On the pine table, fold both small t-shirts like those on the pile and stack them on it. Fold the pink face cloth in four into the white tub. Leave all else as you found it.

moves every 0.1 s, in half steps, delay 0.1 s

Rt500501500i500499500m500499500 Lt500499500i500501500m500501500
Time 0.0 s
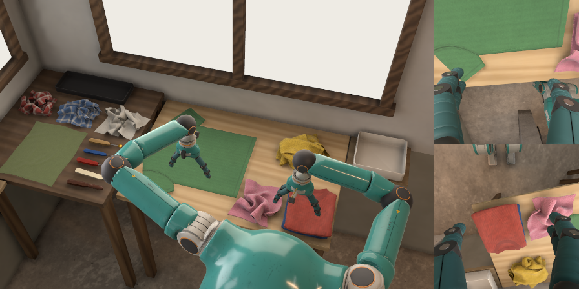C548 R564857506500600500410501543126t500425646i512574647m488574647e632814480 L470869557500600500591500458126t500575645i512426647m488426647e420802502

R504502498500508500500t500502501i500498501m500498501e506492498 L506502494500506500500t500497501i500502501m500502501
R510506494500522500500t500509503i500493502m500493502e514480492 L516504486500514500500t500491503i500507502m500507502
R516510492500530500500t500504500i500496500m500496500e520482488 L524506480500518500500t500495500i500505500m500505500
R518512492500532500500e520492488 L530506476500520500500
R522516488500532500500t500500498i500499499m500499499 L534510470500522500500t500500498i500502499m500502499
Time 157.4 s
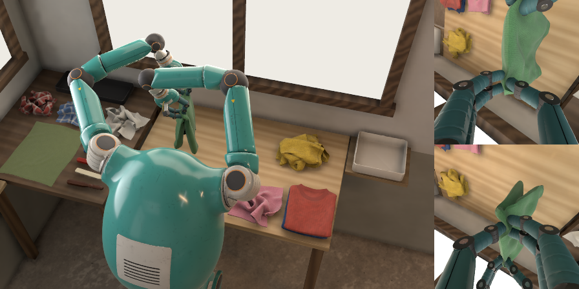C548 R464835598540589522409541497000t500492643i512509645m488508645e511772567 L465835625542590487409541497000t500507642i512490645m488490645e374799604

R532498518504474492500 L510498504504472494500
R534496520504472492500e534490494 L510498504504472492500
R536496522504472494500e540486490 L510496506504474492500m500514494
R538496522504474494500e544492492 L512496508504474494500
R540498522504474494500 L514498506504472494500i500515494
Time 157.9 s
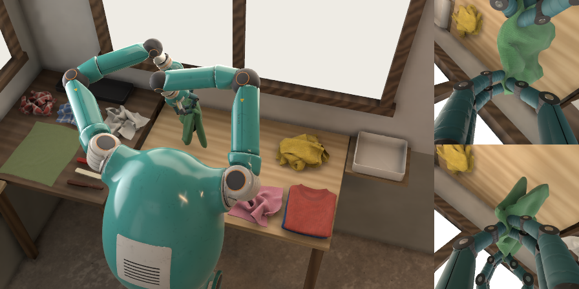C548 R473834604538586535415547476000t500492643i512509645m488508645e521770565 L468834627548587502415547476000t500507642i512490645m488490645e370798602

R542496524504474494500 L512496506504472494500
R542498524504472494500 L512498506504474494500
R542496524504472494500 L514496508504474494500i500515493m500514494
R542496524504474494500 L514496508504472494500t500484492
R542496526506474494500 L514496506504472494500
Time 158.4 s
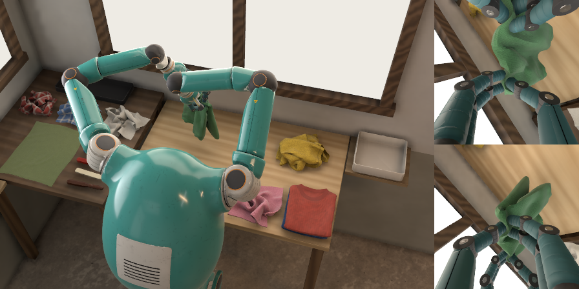C548 R485833611531582548428553456000t500492643i512509645m488508645e537771563 L472833630551584519428554456000t500507642i512491646m488491645e370796602

R542496526506474494500 L512496506504474494500
R542496524504474494500 L512498506504474494500t500483491m500515493e510490502
R540494522504472494500 L514498506504472494500e510486502
R540496522504472494500 L514496506504472494500
R538496522504474492500 L512496506504474494500i500515493
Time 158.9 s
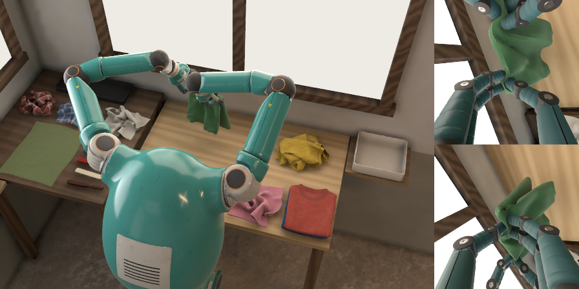C548 R495832617523579557442558443000t500492643i512509645m488508645e548772559 L476832631549581533442559443000t500506643i512491646m488491645e372794602

R536496522504474492500t500518491e544502474 L510496506504474494500
R534498520504474494500 L510498506504472494500
R532498518504472494500i500486494 L512498504504472494500
R530498516504472494500m500485493 L510498504504472494500
R528496514504474494500 L508498504504474494500
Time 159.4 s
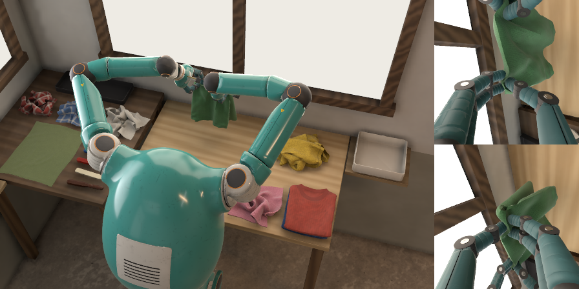C548 R504831622513575564462564433000t500493643i512509645m488508645e561774552 L479831633543577548462563433000t500506643i512491646m488491645e378793604

R524498512504474494500t500518490 L506498502504474494500
R518498510504476494500i500485493 L506500502504474494500
R512498506504484496500 L504498502504484496500
hold
L498500500500498500500
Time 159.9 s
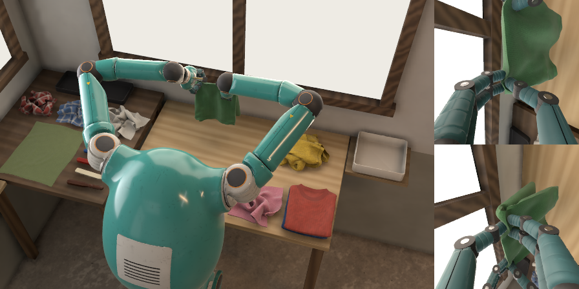C548 R508831625503573568478567429000t500493643i512509645m488508645e569777546 L480831634536573558478567429000t500506643i512491646m488491645e384793606

hold
hold
hold
hold
hold
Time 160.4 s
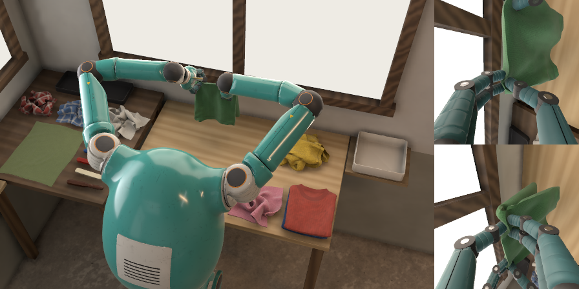C548 R508831625503573568478567429000t500493643i512509645m488508645e569777546 L480831634536573558478567429000t500506643i512491646m488491645e384793606

hold
hold
hold
hold
hold
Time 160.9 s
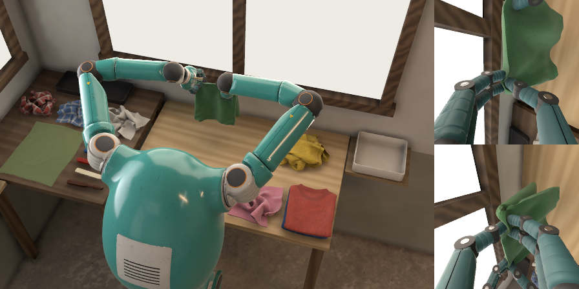C548 R508831625503573568478567429000t500493643i512509645m488508645e569777546 L480831634536573558478567429000t500506643i512491646m488491645e384793606

hold
B499499500
B498496500
B496492500
B494489500
B492487500
B491484500
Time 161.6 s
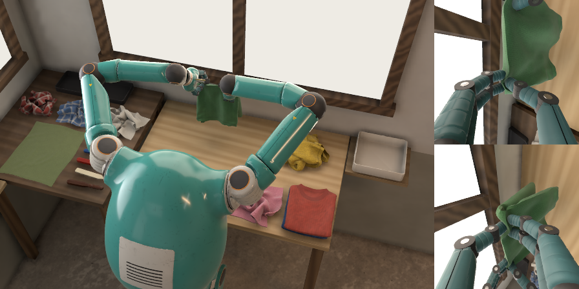C548 R511831622503573568478567429000t500493643i512509645m488508645e571777544 L483831631536573558478567429000t500506643i512491646m488491645e386793604

B490481500
B489479500
B487476500
B486474500
B485471500
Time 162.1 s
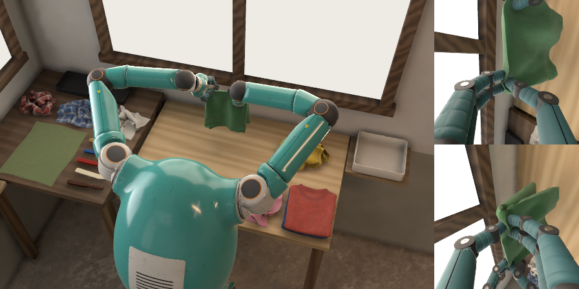C548 R521831612503573568478567429000t500493643i512509645m488508645e582777533 L493831621536573558478567429000t500506643i512491646m488491645e397793593

B483469500
B482468500
B482466499
B481465499
B480463500
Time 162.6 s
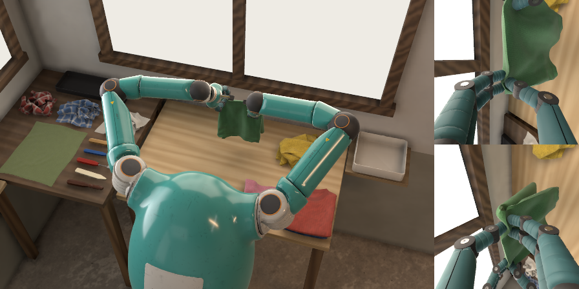C548 R534831599503573568478567429000t500493643i512509645m488508645e593777522 L506831608536573558478567429000t500506643i512491646m488491645e408793582

B479462500
B479461500
B479461500
B479460500
B478460500
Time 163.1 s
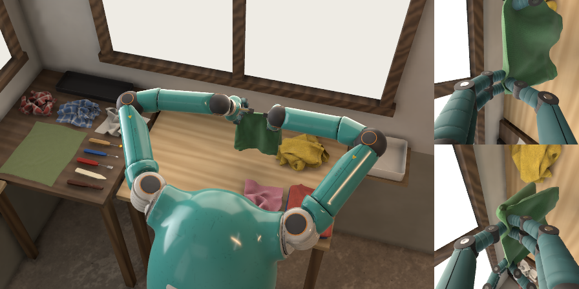C548 R550831582503573568478567429000t500493643i512509645m488508645e609777505 L522831591536573558478567429000t500506643i512491646m488491645e425793565

B478460500
B478461500
B479461500
L498500502 B480462500
B480463499
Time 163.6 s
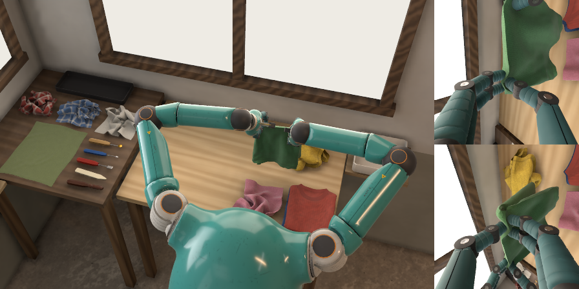C548 R567831565503573568478567429000t500493643i512509645m488508645e627777487 L539831573536573558478567429000t500506643i512491646m488491645e442793547

B480464499
B481465500
B482467500
B483469500
B484470500
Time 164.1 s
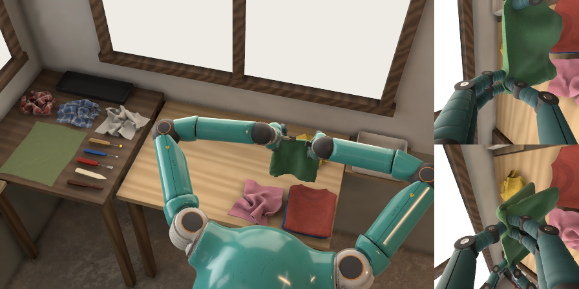C548 R583831549503573568478567429000t500493643i512509645m488508645e642777471 L555831558536573558478567429000t500506643i512491646m488491645e457793532

B486472500
B487475500
B488478500
B489481500
B491483500
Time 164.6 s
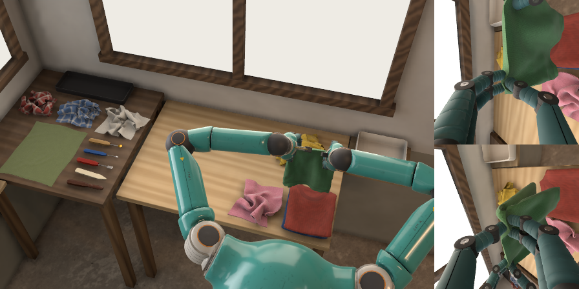C548 R594831537503573568478567429000t500493643i512509645m488508645e655777458 L566831546536573558478567429000t500506643i512491646m488491645e470793519

B492486500
B494488500
B495491500
B497495500
B499498500
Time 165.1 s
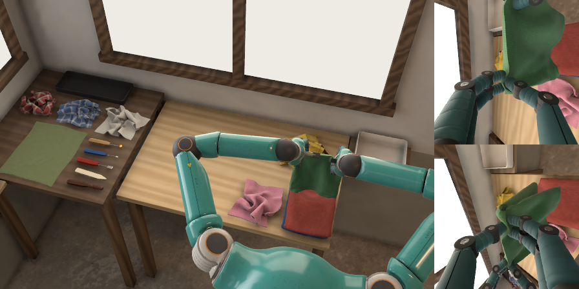C548 R599831533503573568478567429000t500493643i512509645m488508645e659777454 L571831542536573558478567429000t500506643i512491646m488491645e474793514

hold
hold
hold
hold
hold
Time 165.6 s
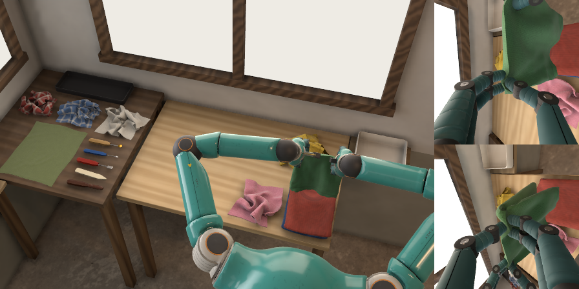C548 R599831533503573568478567429000t500493643i512509645m488508645e660777454 L571831542536573558478567429000t500506643i512491646m488491645e475793514

hold
hold
R500500500 L500500500
hold
hold
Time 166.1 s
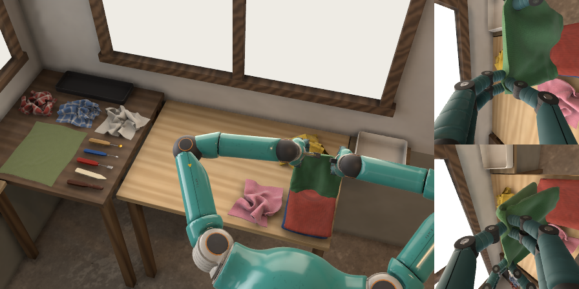C548 R599831533503573568478567429000t500493643i512509645m488508645e659777454 L571831542536573558478567429000t500506643i512491646m488491645e475793514

hold
hold
hold
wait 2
R504506508 L502506508
R506512518500498500500 L504512516500498500500
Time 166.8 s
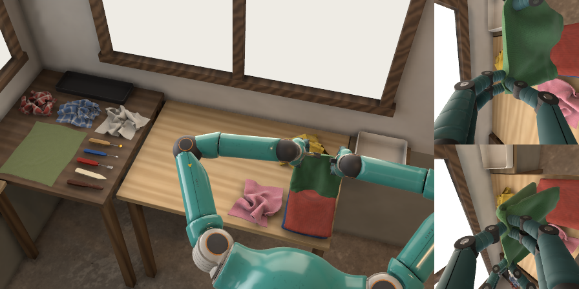C548 R599831533503573568478567429000t500493643i512509645m488508645e659777454 L571831542536573558478567429000t500506643i512491646m488491645e475793514

R508518526 L506518524
R508520530500498500500 L506520528500498500500
R510524534500496500500 L506524532500496500500
R510526536 L508526534
R512528538500498500500 L510528534500498500500
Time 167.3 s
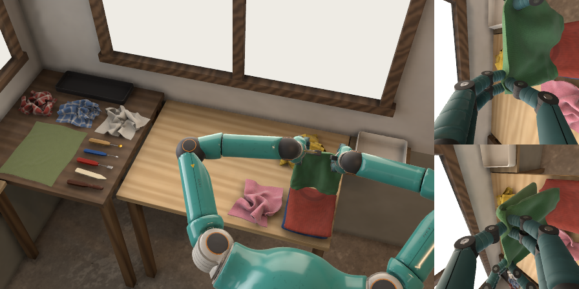C548 R601836541502573568480567429000t500493643i512509645m488508645e659781456 L573836549535573559480567428000t500506643i512491646m488491645e477796515

R512528538500498500500 L508528534
R510528536500498500500 L506528532500498500500
R508528532 L506528530502498500500
R508526526502498500500 L506528524502498500500
R506526520502496500500 L504526520500498500500
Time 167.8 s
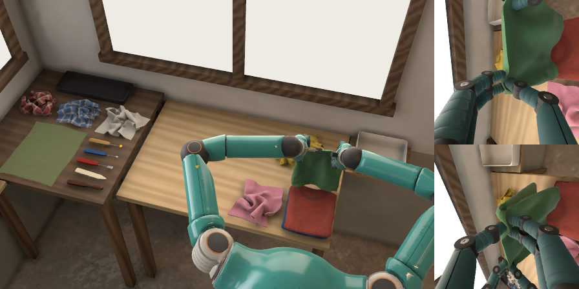C548 R603844550501573568481567428000t500493643i512509645m488508645e658787461 L575844558533573559481567428000t500506643i512491646m488491645e480801517

R504524510 L502524510500498500500e506506502
R502524502 L500524502
R500522498 L500522498
R500520496 L498522496
R498518490502500500500e502500498 L496518490502500500500
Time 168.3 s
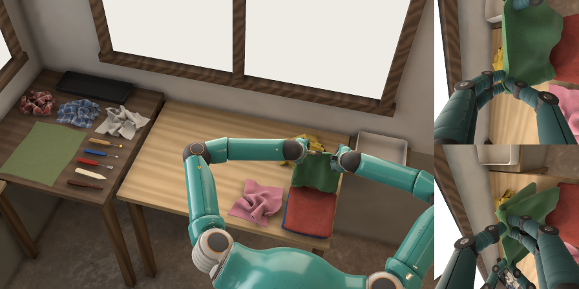C548 R604850552500573569482567428000t500493643i512509645m488508645e658791462 L575850559533573560482567428000t500506643i512491646m488491645e481804517

R496514482504500500500e504500496 L494512482506500498500
R494508476506500498500 L492510476506500498500
R496512472506500498500 L492514474506500498500
R494510472506500498500 L494512472506500498500
R494512470506500498500 L492512470506500500500
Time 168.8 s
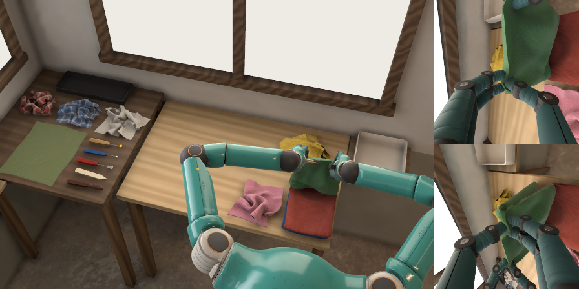C548 R602854546500569572483571432000t500493643i512509645m488508645e660792461 L574854553534569563483571432000t500506642i512491646m488491645e479807517

R492516468506500498500 L490514468506500500500
R492518466506500500500 L492518466506500498500
R492520464506500500500 L492520466506500498500
R494522464506500498500 L490522464506500498500
R492524464506500498500 L490524464506500500500e500512500
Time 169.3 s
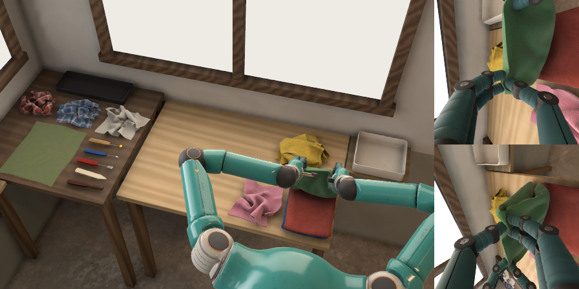C548 R600859536501565576484575436000t500493643i512509645m488508645e662796460 L572859544535565567484575436000t500506642i512491646m488491645e477811517

R490526462506500498500 L490526464506498500500e504512502
R492530462506500498500 L492528462506500498500
R492534462506500498500 L490536460506500498500
R492534462508500498500 L490536464508500498500
R492538462508502498500 L490538464508500500500
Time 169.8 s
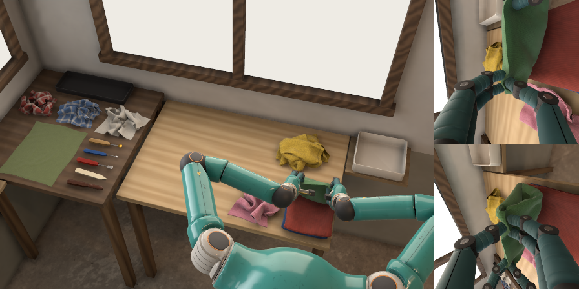C548 R598866527502561579485579440000t500493643i512509645m488508645e663802460 L569866534536561571485579440000t500506642i512491646m488491645e478816517

R492538462508502498500 L490536462508500500500
R490536464506500498500 L490536462508500498500e512534498
R492536464506500498500 L490536466506500498500
R492534466506500498500 L490536468506500498500
R492536468506500498500e490536508 L492536468506500498500
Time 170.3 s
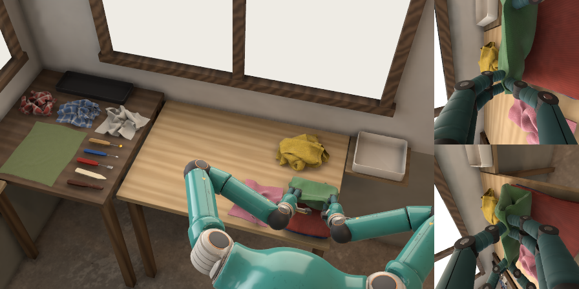C548 R596876517503555583486583446000t500493643i512508645m488508645e662813462 L567876525537556574486583445000t500506642i512491646m488491645e481825517

R492534470506500498500e488534508 L492534468506500500500
R494532470506500498500 L492532472506500500500
R494532472506500500500 L492532474506500498500
R494528476 L494530476
R496526478502500498500 L494526478502500500500e512524496
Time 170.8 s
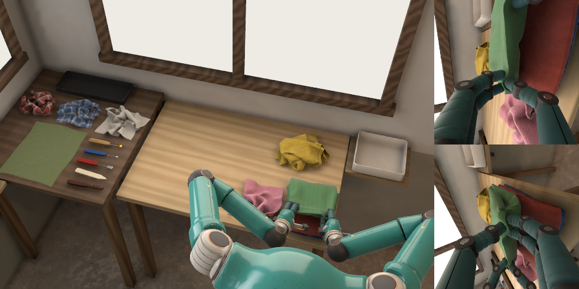C548 R594884510504551586487586450000t500493643i512508645m488508645e660823463 L565884517538551577487586450000t500506642i512491646m488491645e483836515

R496524480502500498500 L494524480e514520496
R498524480 L496522480502500500500e510522494
R498518484502500500500 L496518484e506520492
R498516488 L496516486502500500500e506516494
R498510492 L498510492
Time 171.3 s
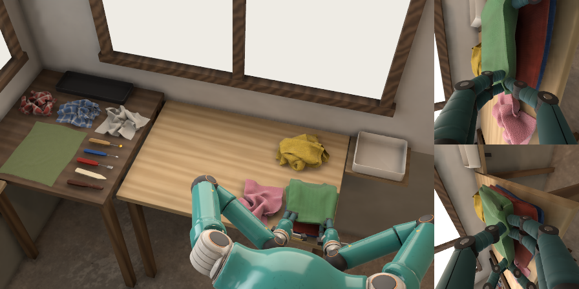C548 R592890505504549587488587452000t500493643i512508645m488508645e658830464 L564890512538550578488586451000t500506642i512491646m488491645e486842513

hold
Rt500516492i500487495m500487494
Rt500515492i500488495
Rt500516492i500487495
hold
hold
Rt500517491i500487494m500486494
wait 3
R500502496502500500500 L498502498
R498502492i500486494 L496502494502500500500
R498502490502500500500t500518490m500485493 L496502490
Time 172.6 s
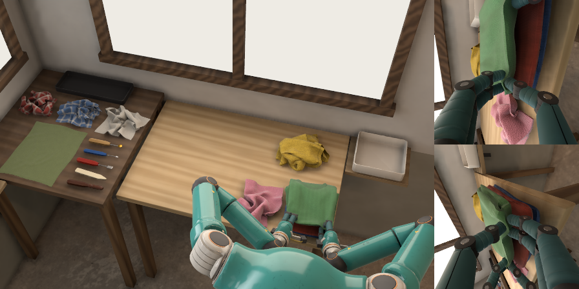C548 R592891504504549587488587452000t500492644i512508645m488508646e657832464 L564891511538549578488587452000t500506642i512491646m488491645e486843513

R498502492 L496502490502500500500t500487493i500514494m500513494
R500500494t500513494i500490496m500489496 L498500494t500490495i500511495m500510496
R500498496498500500500t500502499i500498499m500498499 L498498498498500500500t500492497i500509496m500509497
R500498498496500500500t500495501i500504501m500504501 L500498500496500500500t500495498i500507497m500506498
R500498500t500493501i500506501m500506500 L500498500496500500500t500504501i500500499m500500499
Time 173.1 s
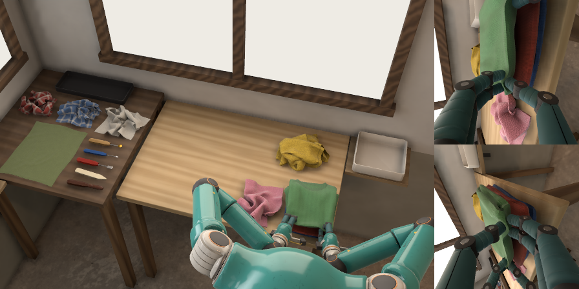C548 R592891502504549587488587452001t500491645i512509646m488509646e657833463 L563891510538549579488587452000t500506643i512491646m488490646e487845513

R500498500496500500500t500492501i500507501m500507500 L500498498496500502500t500509502i500495500m500495500
R500496500496500502500t500493501m500506500 L500496498t500510503i500494501m500495501
R500496500t500496500i500506500 L500496500496500500500t500511502i500492501m500493501
R500498498496500502500i500503500 L500496500496500500500t500505501i500495501
R498496494490500502500 L498496494490500502500t500502500m500497500
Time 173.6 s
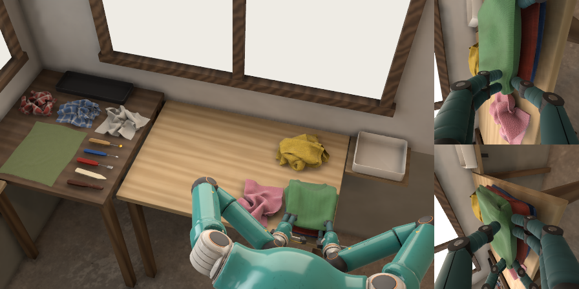C548 R592890502503552585487585449018t500482646i512516646m488517647e658831463 L563890509538552577487585449018t500518646i512483647m488484646e486843513

R496496486484500504500i500502500m500501500 L496496484484500504500
R494494480482500504500i500501500 L496496478482500504500
R494496474482500504500 L494496476482500506500t500501500i500499500m500499500e504490502
R494496476482500504500 L494496476482500506500e504490504
R496494480482500504500t500499500i500501500m500501500 L496494480482500504500e500490504
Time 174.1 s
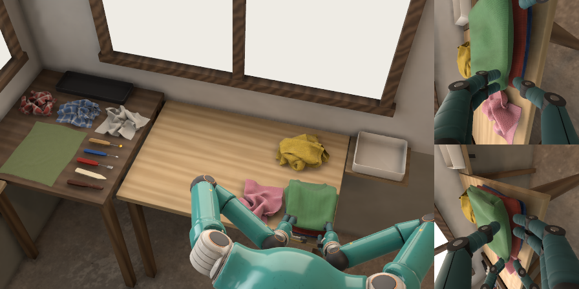C548 R590889496501565576484575436019t500481645i512518647m488518647e659827463 L562889504535565567483575436019t500519646i512482647m488482646e485841514

R496486488480500506500e506458502 L498488488480500504500e494482504
R496478496478500506500m500501500e496414514 L498478496478500506500t500501500i500499500m500499500
R498472500478500506500t500499500e480374520 L500470498478500506500
R500470500476500506500t500499500i500501500m500501500e486382506 L500468500478500506500i500499500m500499500
R502464500476500506500e504410486 L500464500478500506500
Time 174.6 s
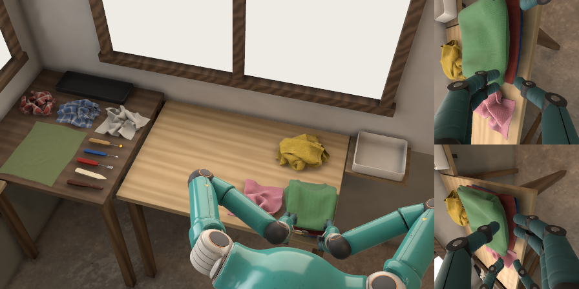C548 R590885494498577564481563424021t500480645i512519647m488519647e658811466 L561884502532577555480562424021t500520646i512481647m488481646e483836515

R502464498476500506500t500499500i500501500m500501500 L500464500476500506500t500501500i500499500m500499500
R500462500478500504500 L500464500476498506500
R500464504478502504500t500498500i500502500m500502500 L498466502478498506500t500502500i500498500m500498500
R504468514482508506500 L492468518484500506500
R508468528486518506500t500498500i500502500m500502500 L486468536490500508500t500502500i500497500m500498500
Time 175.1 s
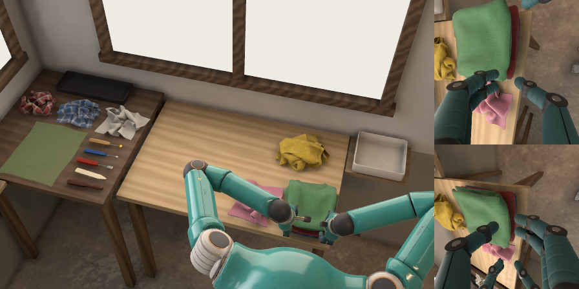C548 R590875495495588547477545414024t500479645i512520647m488520647e660792461 L561875502527589538478544413024t500521646i512480647m488480647e480825517

R514470540488522504500t500498500 L478468552492500508500i500498500m500498500
R516468548490522502500t500498500i500502500m500502500 L472468564492500508500t500502500i500498500m500497500
R518468554490524502500t500498500i500502500m500502500 L468468572492500508500m500498500
R520468560490524504500t500498500i500503500m500503500 L466468578492500508500t500503500i500498500m500498500
R522470564490522504500t500498500 L464468584494500508500
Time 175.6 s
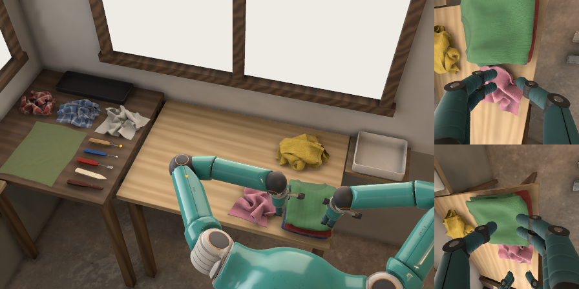C548 R594867506500593538457534416030t500476645i512523647m488523647e659785459 L554867518520593531475535410030t500524646i512477647m488477647e470816515

R522470564490522502500t500498500i500502500m500502500 L464468586494500508500t500503500i500497500m500498500
R522470564490524502500t500498500e482490512 L464470586494500508500m500498500
R522472562490524504500t500498500i500502500m500502500e478490514 L466472582492500508500t500502500i500497500m500497500
R520476558490522504500t500498500i500502500e478500518 L468476574492500510500
R518478552490522502500t500498500i500503500m500503500e476502520 L472478568494500510500t500502500i500498500m500498500
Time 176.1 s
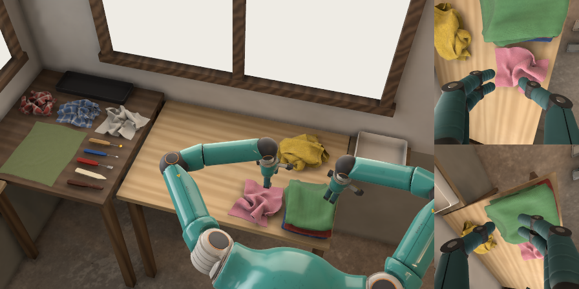C548 R600859523504596528439525425035t500473646i512526647m488526647e655783462 L544859540513596524472527408036t500527646i512474647m488474647e463810512

R516484544490522502500t500498500 L476482556494500508500
R512482534492522502500 L482484544494500508500m500499500e514484504
R506490518494514502500 L490490526
hold
hold
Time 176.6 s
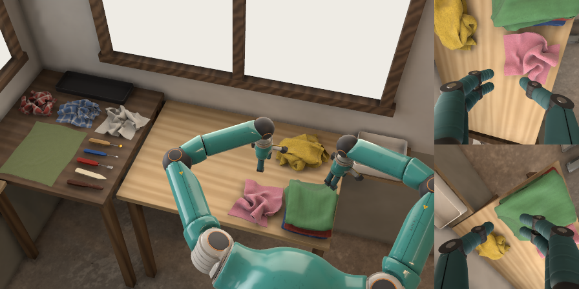C548 R603855532506598520427518434040t500471646i512528647m488528647e649783466 L539855552506598520471521407039t500529646i512472647m488472647e466806513

L500500498
L500500500500502500500
R506502498498504500500 L502500500500514502500
R510502496496506502500t500501500i500499500m500499500 L506500498500528506500
R514504494496508502500 L510500498500534506500
